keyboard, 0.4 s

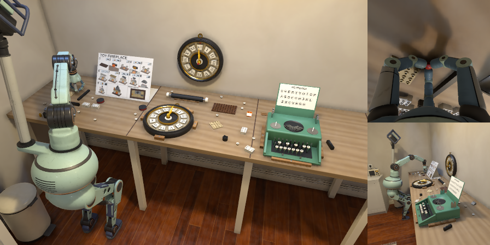R -807 1074 1828, 0 100 1, 96 0 -28, 9, tips 0 -13 132, 11 6 132, -11 6 132. Base. Camera 1858, -1 60 80, 100 2 0

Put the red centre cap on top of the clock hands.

> d15 r42 s13 x9
